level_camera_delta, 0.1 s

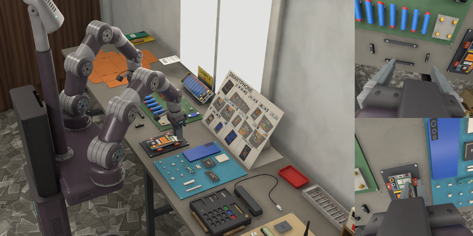R 8 1294 1701, 10 99 5, 47 -1 -88, 20. L -199 1220 1923, 0 100 0, 46 0 -89, 94. Base. Camera 1354, 0 58 82, 100 0 0

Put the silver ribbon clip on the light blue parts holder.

R490511516501500500500 L500500500 B500500500
